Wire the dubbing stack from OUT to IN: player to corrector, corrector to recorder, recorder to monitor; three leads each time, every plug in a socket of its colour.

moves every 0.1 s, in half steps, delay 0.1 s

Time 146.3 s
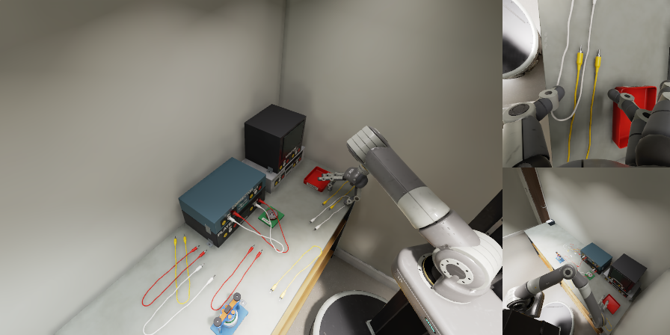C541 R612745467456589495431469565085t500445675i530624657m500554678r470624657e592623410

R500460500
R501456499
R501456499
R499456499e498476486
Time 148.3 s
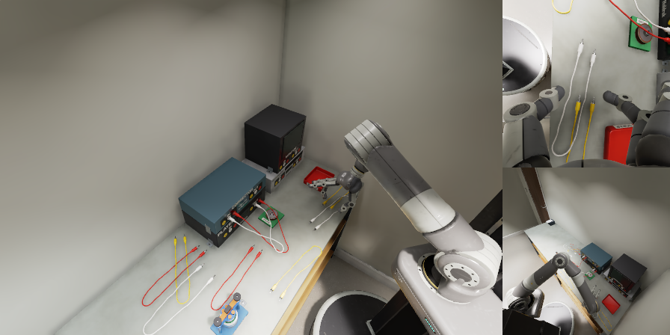C541 R594735443454587482425473561065t500449676i530625657m500538667r470625657e582609395

R441514395484486503500t500512485m500490498
R445510391484488503500t500510489m500494499
R451506391484488503500t500507495m500495500
R454504391484488503500t500505498m500495500e474488459
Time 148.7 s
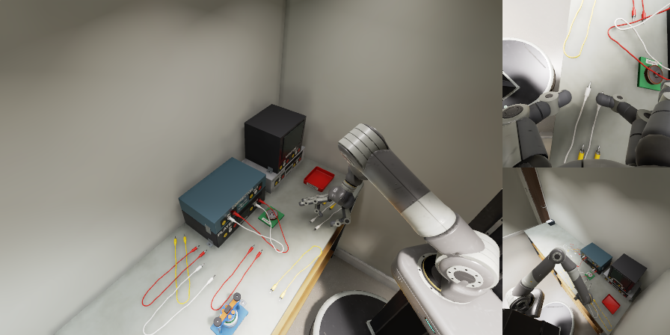C541 R581738419454583468420478556037t500465659i530625657m500526660r470625657e575607387

R445502393484488503500t500504500e470492454
R436502399484488501500t500504501
R425504406486488499500t500505501
R417506413487490501500t500503500m500498499
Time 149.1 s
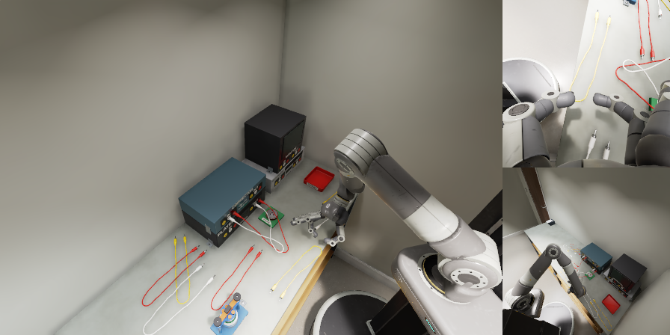C541 R569739396457578455416483551027t500470657i530625657m500521660r470625657e569605376

R410506422489492502500t500507498i500495504m500490496r500496503e466506444
R404506428490492501500t500502500i500500501m500499500r500500499e465512443
R401508430492492500500t500505498i500497503m500494497r500497502e468514443
R402510438492492500500t500502501i500502498m500505502r500503498e472516450
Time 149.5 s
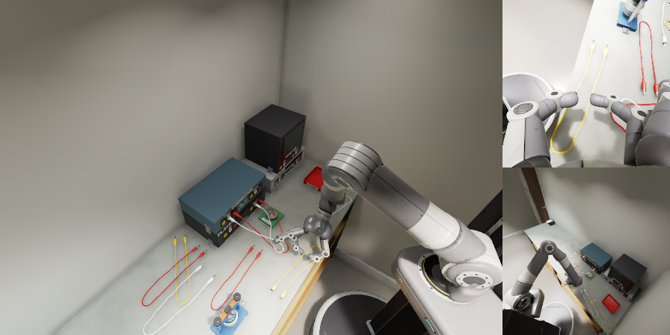C541 R549740377460574446412487546016t500476657i530622659m500515658r470622659e561606363

R412508450493494501500e477516459
R426506462494496500500i500502498e482516468
R445504474497496500500e486514478
R463502482499498501500
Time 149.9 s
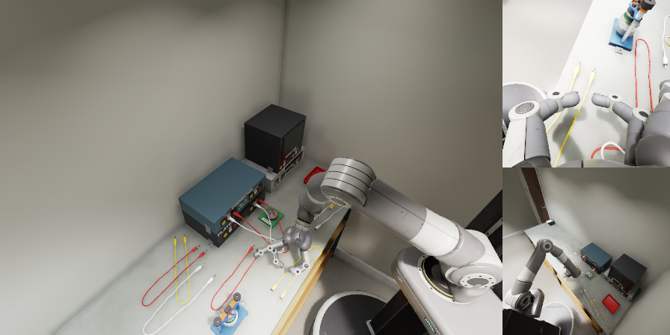C541 R528742365465571439409491541019t500477658i530624657m500520660r470625657e555610352

R482500492
hold
hold
R495516488
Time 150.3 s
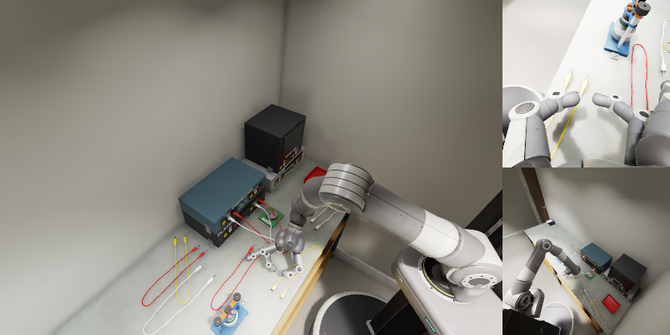C541 R525742363465571439409491541019t500477658i530625657m500520660r470625657e555611351

R489532475
R485542471
R486544472499502501500
R490540480
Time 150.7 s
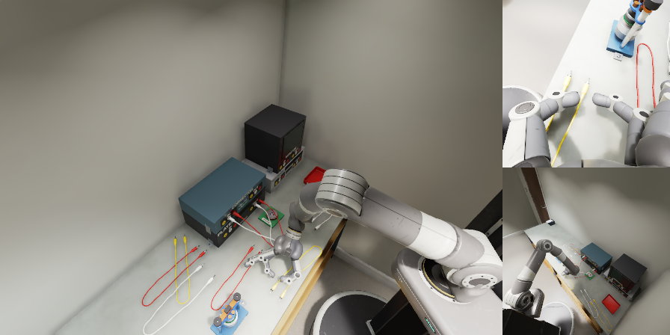C541 R522749358465570438409490541019t500477658i530625657m500520660r470625657e551617350

R492530488
R496516496
R500508497
R499506496r500498502
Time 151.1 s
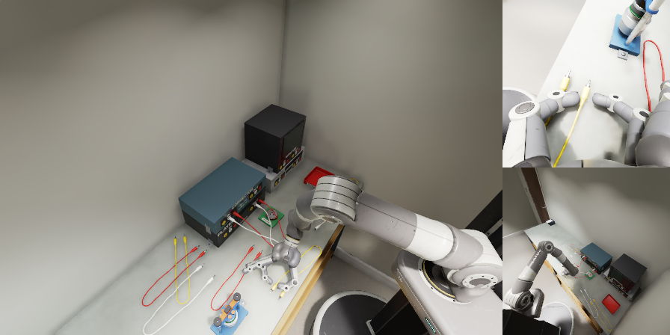C541 R521754356463570439410489542019t500478658i530625657m500520660r470627655e550619350

Rr500497502
Rt500505500m500496500
Rm500495500r500498502
Rm500495500
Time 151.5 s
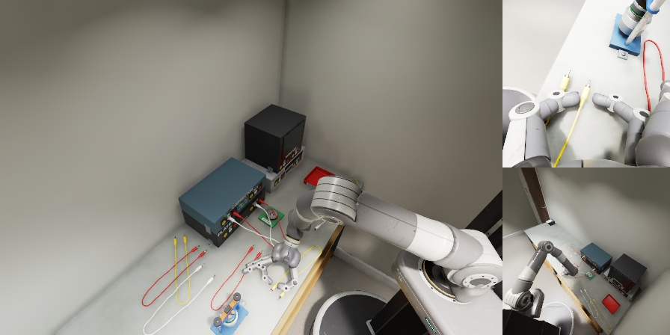C541 R521754356463570439410489542018t500478657i530625657m500519660r470627655e550619350

Rt500504500m500495500
Rm500495500
Rt500504500m500495500
R500504500t500499500m500499500
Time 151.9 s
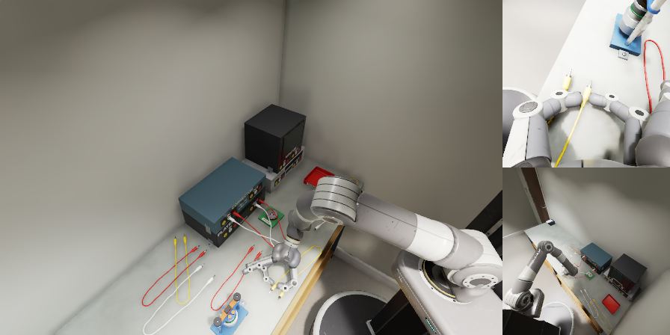C541 R521754356463570439410489542007t500482658i530625657m500513660r470627654e550619349

Rt500503499i500498502m500495497r500496504
Rt500503498i500496504m500494496r500495505
Ri500495504m500495497r500494505
Rt500504498i500495504m500494497r500494506
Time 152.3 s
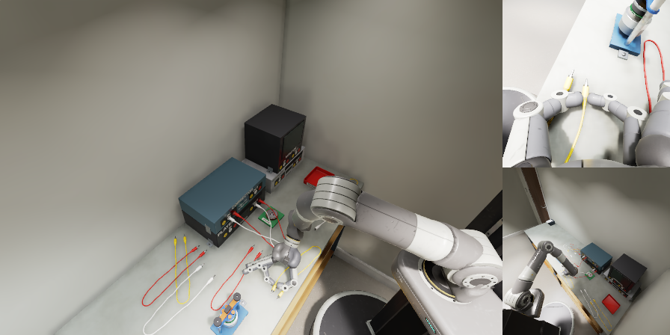C541 R521754356463570439410489542005t500483658i530622659m500511660r470627655e550619350

hold
Rt500505498i500497503m500493497r500493506
Ri500497503m500492496
R500504497497498497500
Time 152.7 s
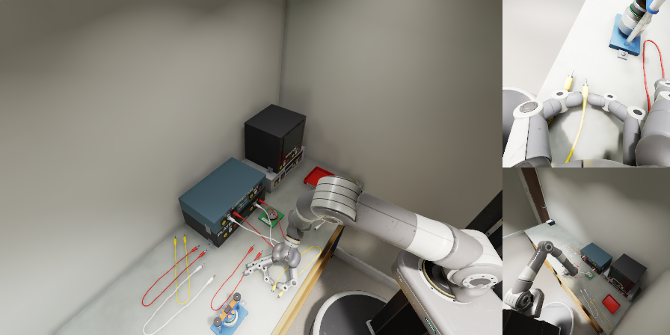C541 R521754356463570439410489542005t500483658i530618663m500511660r470626656e550619350

Rt500506497i500501499m500490495r500493506
hold
Rt500508496m500489494
Ri500502499m500488493
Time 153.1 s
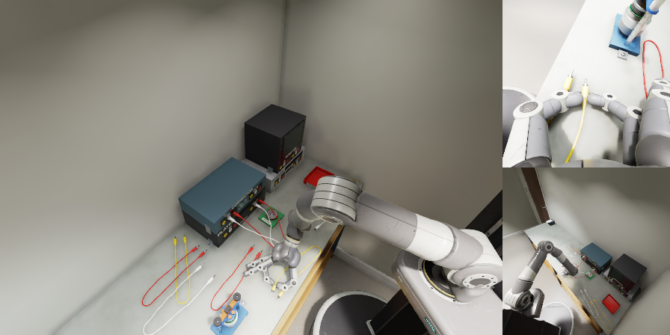C541 R521754356463570439410489542005t500483658i530616665m500511660r470626656e550619350

R500498497
R503474497500500497500t500509495i500501499m500486492e505480482
R506444498503504497500t500510495i500499501r500493506
R514410498511510498500i500497502m500485491r500492506
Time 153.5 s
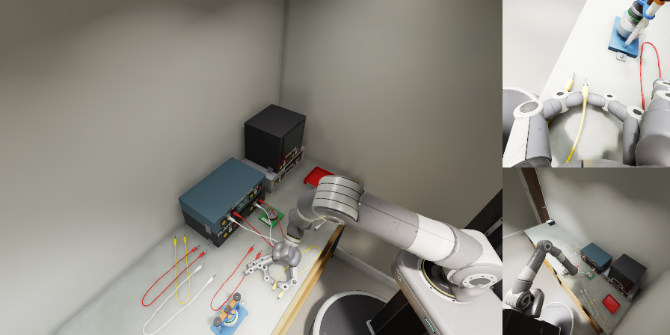C541 R521750356463571440410489542004t500483658i530617663m500511660r470621660e551617348

R521390500520516498500m500484490r500492506
R526390499524520497500t500511494m500483490r500492506
R528398502526524496500t500512493i500497502m500482489r500493505e588390406
R529406514524530494500i500496503
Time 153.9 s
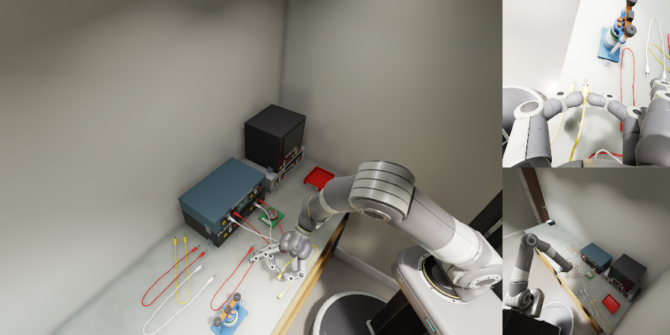C541 R526728356457580457416483552004t500483658i530614666m500511660r470612667e563594334

R528416534523538493500i500495503m500481488
R527428551522546494500t500513492m500480487
R524446569517554495500
R519464585511560498500t500514491i500498501m500479486r500498501
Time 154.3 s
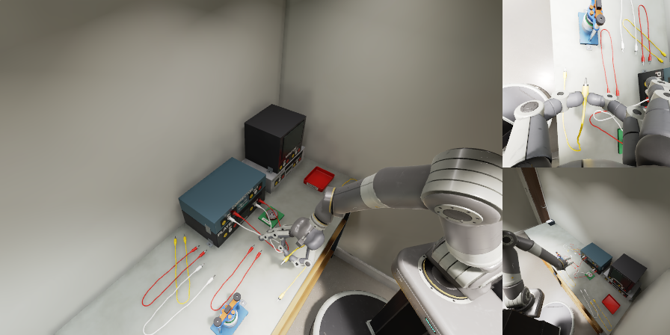C541 R532711365452586485435476572004t500484658i530608669m500511660r470608669e584575318

R514482594509560498500
R513494598506560498500t500515491i500498501m500478486r500498501e477520475
R507502598504558502500i500498501m500477485e453536477
R497512596504558504500e439546482
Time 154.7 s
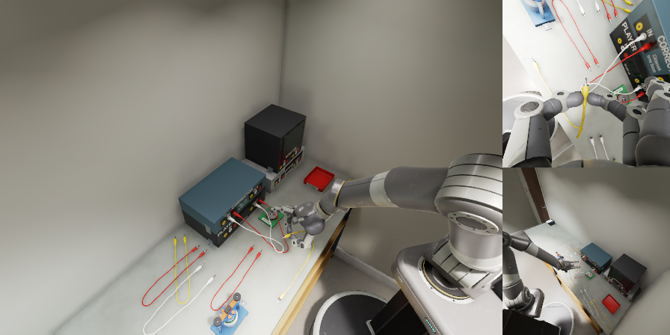C541 R535707389452587514477473594004t500484659i530606670m500511661r470606671e585576312

R489526596504558507500t500516489i500498501m500476483r500498501
R482538591506556510500
R472550586509552513500t500517489i500498501m500475482r500498501
R463562581510550515500
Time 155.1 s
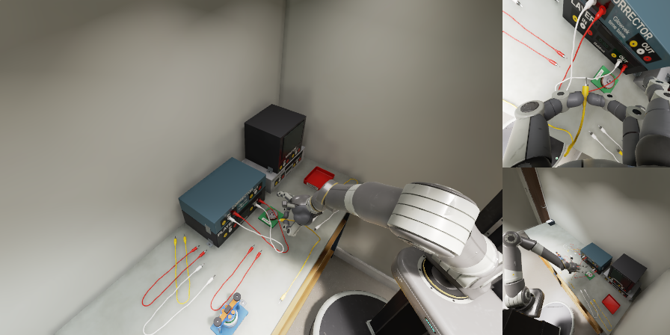C541 R531715409456583535519470594004t500484659i530605671m500511661r470604671e567592311

R458570573512544516500t500518488i500498502m500473481r500498501e418616490
R455574561512538516500
R451576560512536516500t500518487i500497502m500472480r500498501
R443580562515536516500
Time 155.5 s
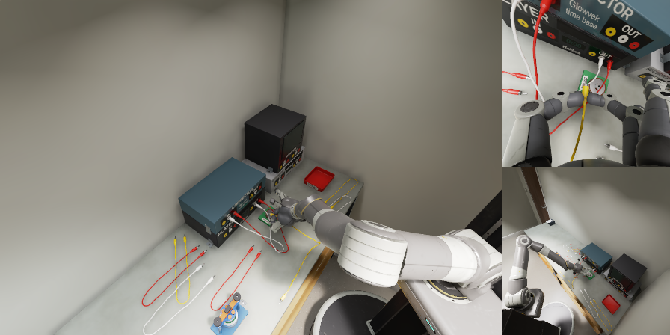C541 R521730424461575554550468581004t500484659i530603673m500511661r470603672e552617309

R441576560515532514500t500519486m500471478r500498501
R446564554512524508500e470618500
R458544540508514506500t500520486i500498501m500470477r500497501e482590500
R469526528505506503500e490558506
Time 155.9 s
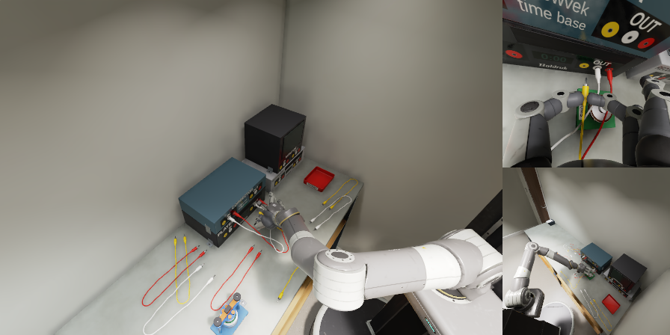C541 R510744436467568566566466567004t500484659i530601674m500511661r470600673e545640310

R481514517t500521485i500497501m500469476r500498501
Rt500520486i500497501m500471478r500498502
Rt500517488i500494502m500475482r500495503
Rt500513491i500492503m500480487r500492504
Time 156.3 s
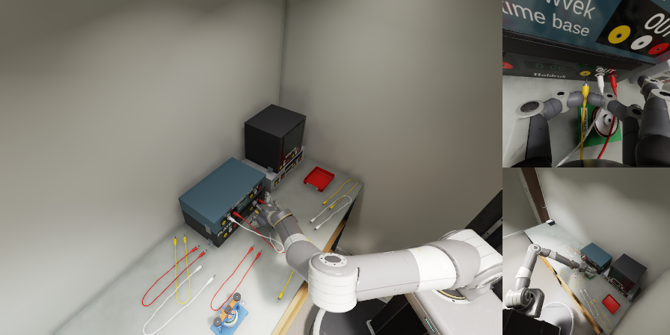C541 R508745438468567567567466566004t500484659i530596675m500511661r470597675e544643311

Rt500511492i500495502m500482489r500494502
R500504500504500504500i500499501r500498501
R499506501508500509500i500502500r500501499e504568462
R494504502507498507500t500512492m500481488r500502499
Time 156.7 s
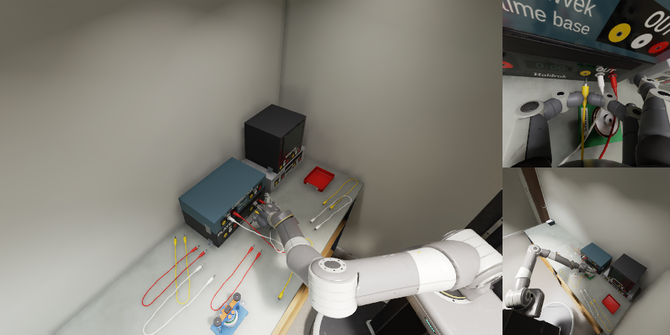C541 R508746438466565568567466566004t500484659i530592677m500511661r470592677e544646309

R491500505m500482488e502536485
R491498508501500501500m500482489e500516497
R493502504r500501500
R496500504i500501499
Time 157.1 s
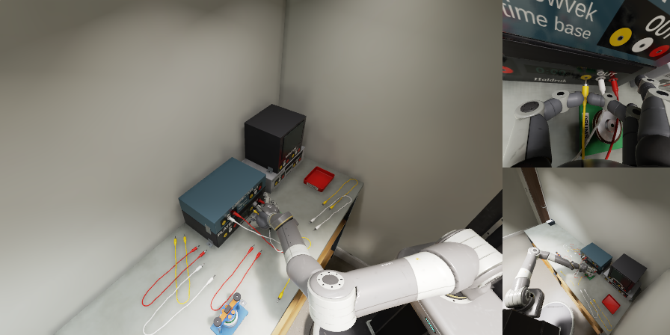C541 R506746439464562569568466565004t500484659i530594677m500511661r470593677e544654306

R496498504
R494500502
Rm500482488
Rt500514491m500478486
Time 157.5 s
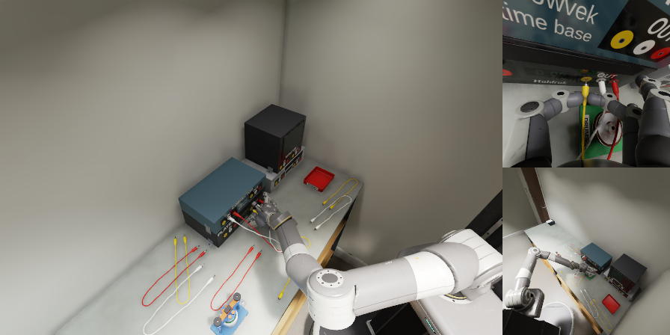C541 R505746440464562570568466565004t500484659i530595676m500511661r470594677e544654307

Rt500516489m500475483
Rt500519486m500471478
R499500501501500501500t500522484m500468474
R501498504504500504500t500523483m500466472e505532482
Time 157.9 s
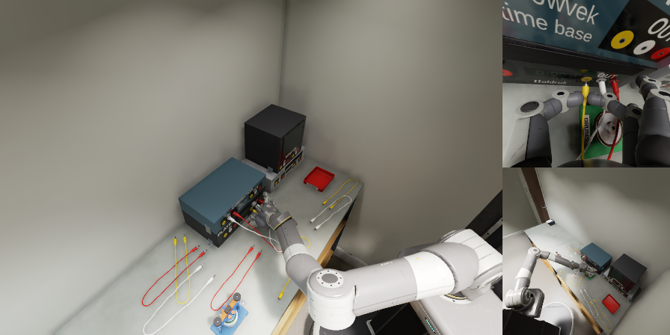C541 R505746440464562570568466565004t500484659i530595676m500511661r470594677e544654307

R502496506505500503500e507546481
R504496507505500503500e508544479
R502498509
R500498508
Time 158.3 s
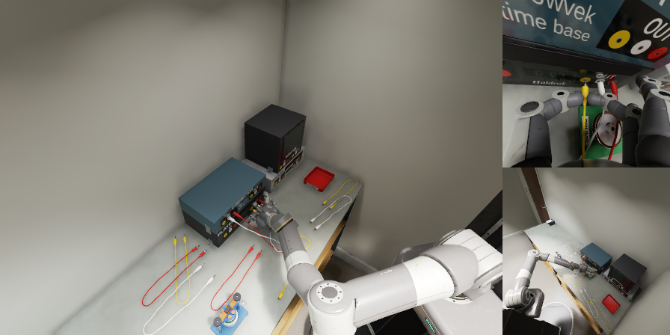C541 R506746440462559571568466564004t500484659i530595676m500511661r470594677e546662303

R495498510501500501500
R492498512
R489498512
R491498511
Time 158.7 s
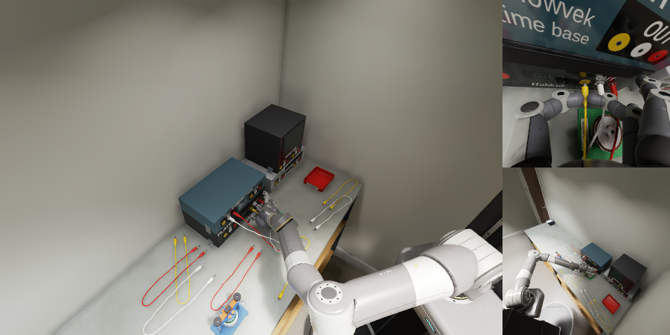C541 R505746441462559571568466564004t500484658i530595676m500511661r470594677e546663303

R488498511
R485498513
hold
hold
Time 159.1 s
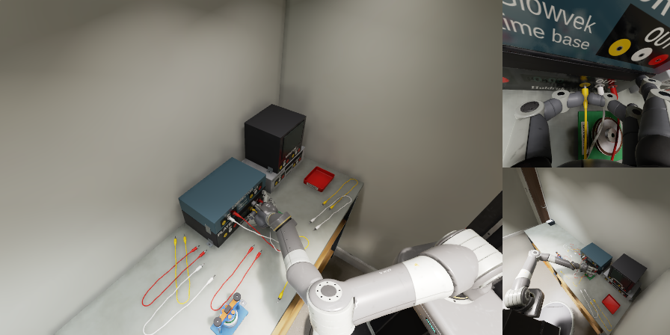C541 R503746442462559572568466564004t500484658i530595676m500511661r470594677e545663304

hold
R497500503t500520486m500468475
R500500500500500500500t500510494m500484490
R501500499t500499500m500499500
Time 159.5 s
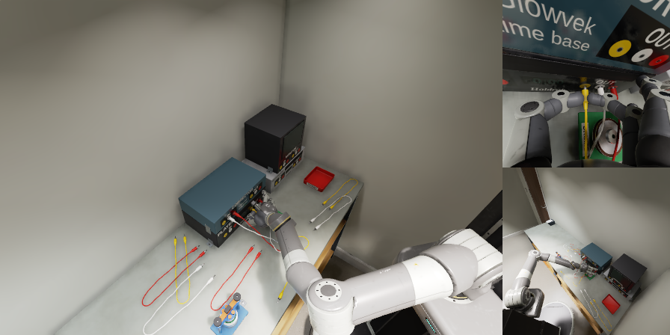C541 R503745442462558572569466564004t500484658i530595676m500511661r470594677e545663304

R501502499t500498500m500502500
R509504495504494504500t500497500m500503500e514554474
R516506488509490510500t500495500m500505500e534612451
R516506488515486514500t500494500i500511494m500509499r500511494e550638450
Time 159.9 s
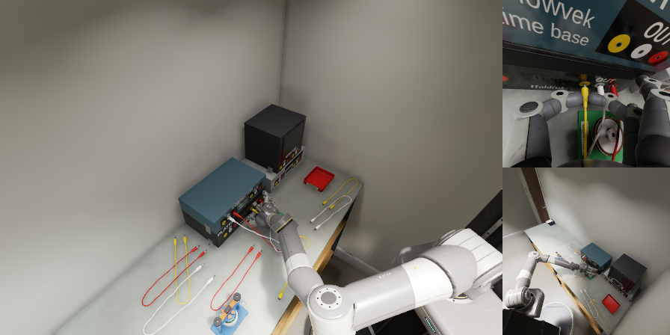C541 R505746442459556572568466565008t500482658i530595676m500513662r470594677e546667302

R512504492515484514500t500496500i500520489m500506499r500517491e556632466
R507504496511488512500t500499500i500520488m500503499r500517490e543594483
R501502499505494506500i500514490r500516489e523546493
Ri500511492r500514489
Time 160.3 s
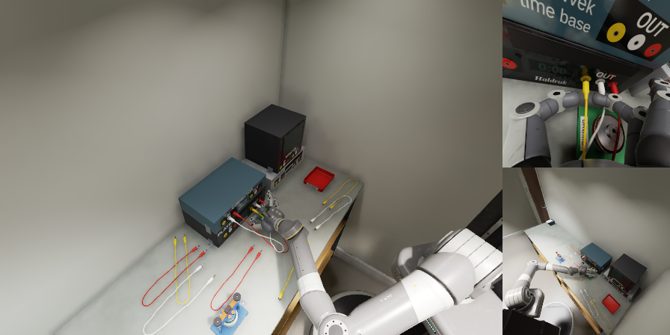C541 R506747440448546572565466568018t500478658i530614665m500520661r470611668e556692294

Ri500508494r500511492
Ri500505496r500507495
Rt500505500i500502498m500495500
R500498497i500502498
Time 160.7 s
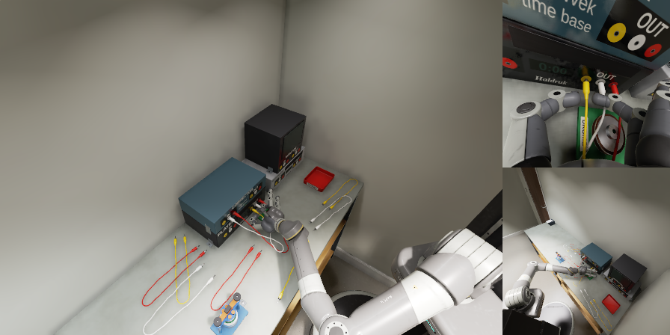C541 R506747440448545572565466568016t500479658i530622660m500519660r470625657e557694294

R500496497t500505500m500495500
Rt500504500m500495500r500501499
Rt500504500m500495500
Rt500504500m500495500
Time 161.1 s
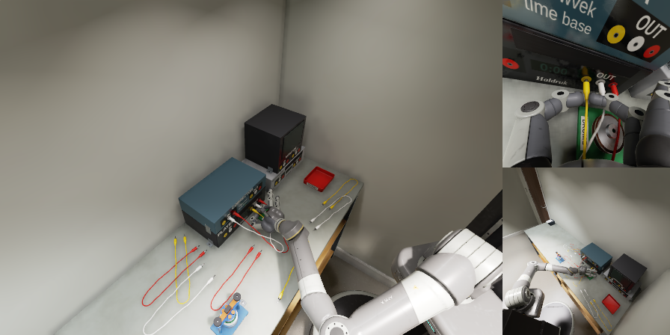C541 R506746440448545572565466568005t500484658i530622660m500513660r470623658e557694294

Rt500504499m500495499
Rt500505499m500499499
Rt500502499
Rt500507495i500501499m500486492r500499500
Rt500515489i500498502m500473482r500496503
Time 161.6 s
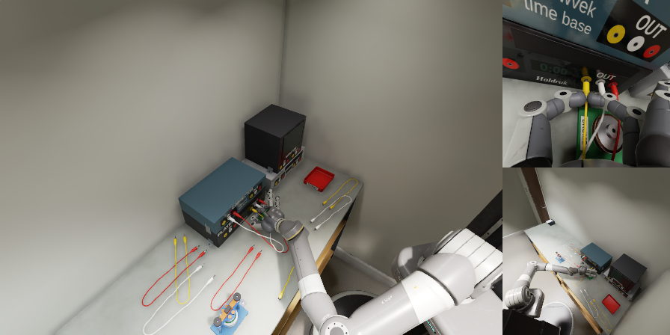C541 R506746440448545572565466568000t500488658i530622660m500511661r470623659e557694294

R501498501t500521484i500494505m500465472r500493505
Ri500492506r500494505
R498500504t500522483i500492506m500465471r500496503
R493500507i500494504r500498502
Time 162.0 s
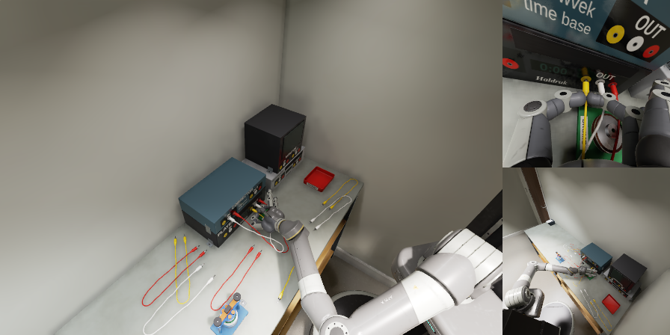C541 R507746440448546572565466568000t500488659i530613667m500510661r470611668e557694294

R488498508i500498501r500498501
R484498509e500506508
R481500512i500502498m500464471r500497502
R478502511r500495503
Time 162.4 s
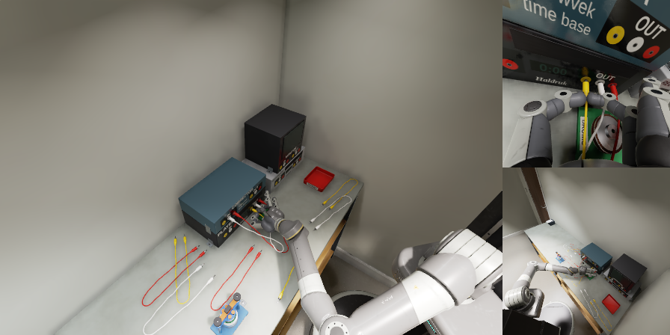C541 R506746440449546573565466568000t500488658i530604673m500511661r470609670e557694295

R480502510
R475504511
R472504514r500497501
R472504517
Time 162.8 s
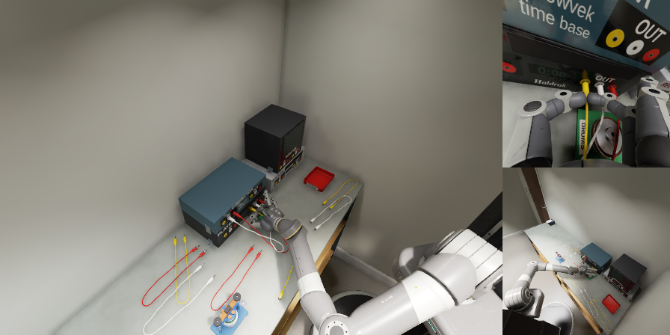C541 R505745441449545573565465567000t500489657i530602674m500511661r470604673e556693295

R474510515r500497501
Rr500495502
hold
R475508517t500521486r500495502
hold
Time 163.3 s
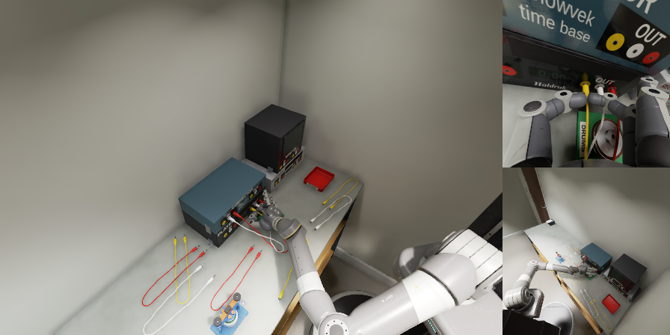C541 R505745441449546573566465567000t500489656i530602674m500512661r470596676e556693296

R482508513t500511494i500503498m500478488r500499500
R494508508t500501500i500501500m500499500r500502499
R498508507t500498500m500501500
R498508504t500497500m500503500
R504492499497500500500t500496500m500504501e502502496
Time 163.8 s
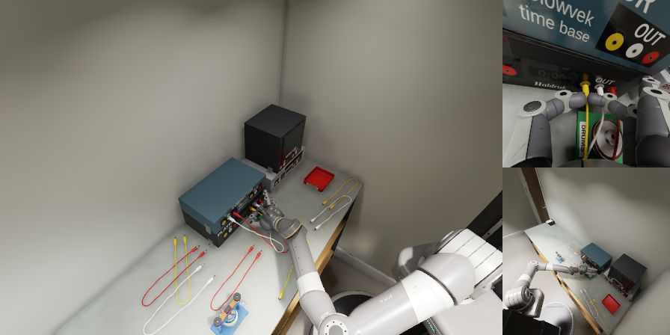C541 R505745441448545573565466568001t500487657i530602674m500511660r470597675e556694295

R515468487493500495500t500491501i500507496m500510501r500508496e496482487
R526444484486500491500t500491501i500513491r500515492e481446490
R534436493478502487500i500511492r500516490e460402512
R539436505473504484500i500510492m500502499r500516489e449366533
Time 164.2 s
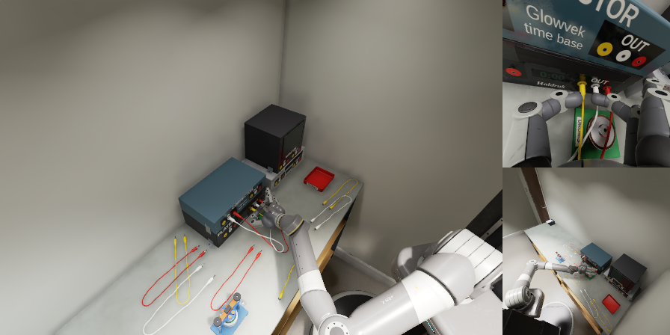C541 R509737439451553569564468570017t500479657i530610669m500520661r470607670e552683294

R544434504467500481500t500499500i500511491m500500499r500513490e452352545
R553428487464490478500i500510492e463342555
R560428465467476478500r500506496
R558444435474460486500i500503497
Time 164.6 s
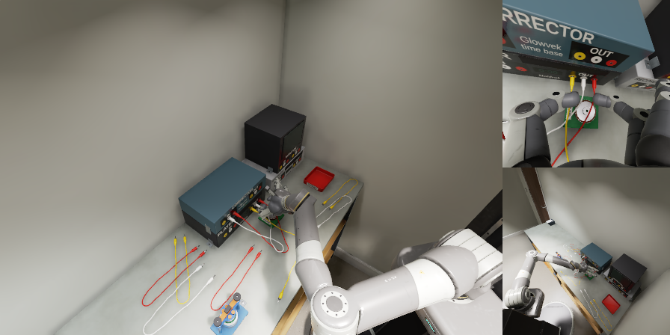C541 R518725438457571556559476577020t500477657i530621660m500521660r470621660e546659301

R549462408482448492500
R539476393489442499500i500501499
R533488387491438505500
R528498387494438508500
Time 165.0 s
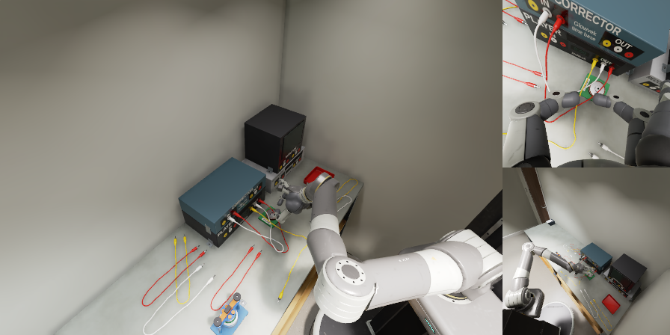C541 R528715419447580529527483595020t500477657i530624657m500521660r470624657e547635305

R523506391492438509500e515418538
R518516391491438508500e514430552
R512526393491438508500e512440559
R507538397491438505500e509460564
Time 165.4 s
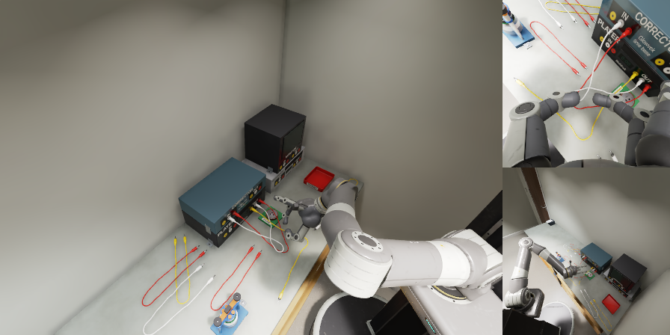C541 R533716394435576499483487598020t500477657i530625657m500521660r470624657e551618311

R503548398491436505500e501480561
R496558402491438505500e493502552
R492566410493442504500e486520542
R489566424494448502500e483534532
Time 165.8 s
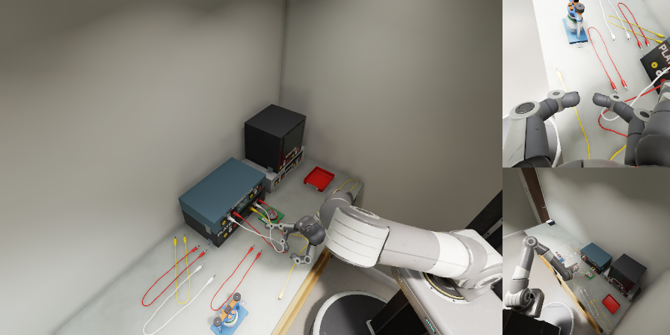C541 R534728369442572463438490578020t500477657i530625657m500521660r470624657e550615324

R489560440494458502500e483538520
R491546457496470501500
R493530474497480500500
R495514486
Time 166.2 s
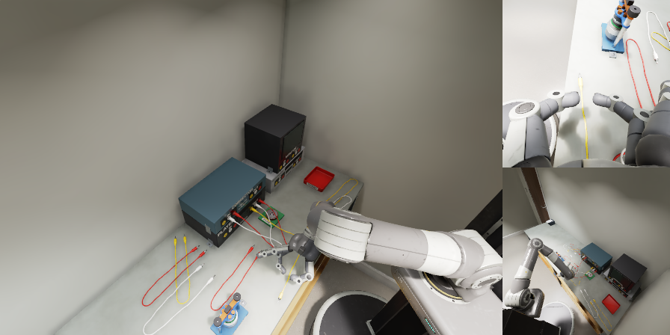C541 R532739357453570447420491559020t500477657i530625657m500521660r470624657e548621326

R499504496
hold
hold
R494518490501494499500
